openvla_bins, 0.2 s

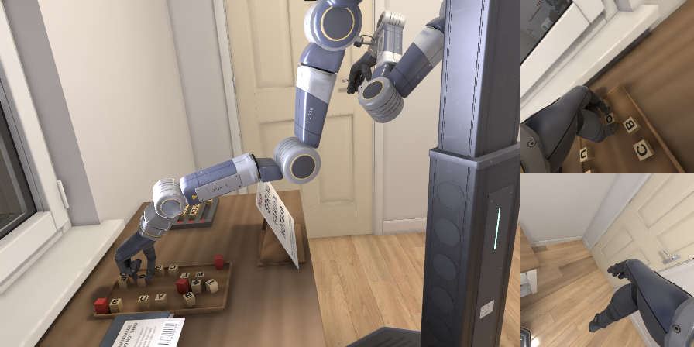R 348 -280 1287, 11 93 34, -46 -26 85, 96, tips 15 -12 123, 21 106 124, 4 106 125, -13 107 122, -28 104 102. L -290 250 921, 10 93 34, 99 -7 -10, 8, tips 15 -30 125, 15 -63 126, 7 -44 74, -10 -40 66, -21 -39 59. Base. Camera 550, -10 -93 -34

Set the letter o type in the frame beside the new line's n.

128 128 128 128 128 128 255 128 128 128 128 128 128 128 128 128 128 128 128 128 128 128 128 128 128 128 128 128 0 129 125 127 129 132 126 128 128 127 128 128 127 128 128 127 128 128 128
